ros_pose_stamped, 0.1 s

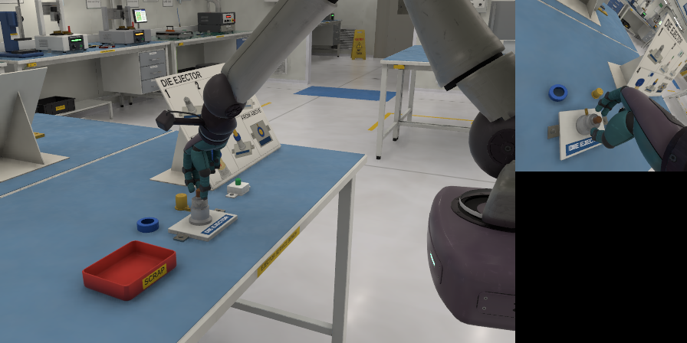R 585 -185 81, 0 0 -100, 66 -75 0, 31, tips 15 24 124, 24 70 125, 6 70 125, -10 40 66, -21 39 59. Base. Camera 232 711 444, 24 -92 -32, -97 -25 -1
pose: {position: {x: 0.5851, y: -0.1852, z: 0.0809}, orientation: {x: -0.937, y: -0.350, z: 0.001, w: 0.001}}
gripper: {position: 0.0311}
thumb: {thumb_x: 0.0150, thumb_y: 0.0237, thumb_z: 0.1242}
index: {index_x: 0.0241, index_y: 0.0701, index_z: 0.1252}
middle: {middle_x: 0.0062, middle_y: 0.0697, middle_z: 0.1251}
ring: {ring_x: -0.0098, ring_y: 0.0399, ring_z: 0.0659}
little: {little_x: -0.0214, little_y: 0.0387, little_z: 0.0594}
base: {forward: 0.0000, left: 0.0000, turn_left: 0.000}

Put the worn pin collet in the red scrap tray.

gripper: {position: 0.0250}
thumb: {thumb_x: 0.0150, thumb_y: 0.0277, thumb_z: 0.1242}
index: {index_x: 0.0241, index_y: 0.0666, index_z: 0.1252}
middle: {middle_x: 0.0062, middle_y: 0.0657, middle_z: 0.1251}
ring: {ring_x: -0.0098, ring_y: 0.0404, ring_z: 0.0654}
little: {little_x: -0.0209, little_y: 0.0388, little_z: 0.0592}
base: {forward: 0.0001, left: 0.0000, turn_left: 0.000}
